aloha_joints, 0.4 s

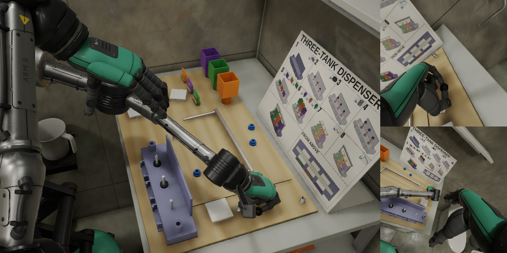R joints 118 44 -56 122 91 -115 75, 366 -110 381, 0 0 -100, 100 0 0, 96, tips 15 -12 123, 21 106 124, 4 106 125, -13 107 122, -28 104 102. L joints 85 -13 -89 38 43 -67 72, 648 -110 4, 0 0 -100, -98 -18 0, 7, tips 18 -31 106, 18 -62 107, 7 -44 69, -9 -40 61, -21 -39 56. Torso joints 232. Base. Camera 413 -546 729, 10 73 -68, 99 -14 0
[1.479, -0.232, -1.548, 0.666, 0.756, -1.175, 1.252, 0.08, 0.018, -0.031, 0.106, 0.018, -0.062, 0.107, 0.007, -0.044, 0.069, -0.009, -0.040, 0.061, -0.021, -0.039, 0.056, 2.052, 0.761, -0.984, 2.129, 1.580, -2.001, 1.306, 1.00, 0.015, -0.012, 0.123, 0.021, 0.106, 0.124, 0.004, 0.106, 0.125, -0.013, 0.107, 0.122, -0.028, 0.104, 0.102, 0.232, 0.000, 0.000, 0.000]

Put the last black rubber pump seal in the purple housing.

[1.484, -0.231, -1.543, 0.670, 0.760, -1.183, 1.247, 0.00, 0.018, -0.033, 0.105, 0.019, -0.058, 0.106, 0.007, -0.044, 0.065, -0.010, -0.041, 0.058, -0.021, -0.040, 0.053, 2.052, 0.761, -0.984, 2.128, 1.580, -2.001, 1.305, 1.00, 0.015, -0.012, 0.123, 0.021, 0.106, 0.124, 0.004, 0.106, 0.125, -0.013, 0.107, 0.122, -0.028, 0.104, 0.102, 0.232, 0.000, 0.000, 0.000]
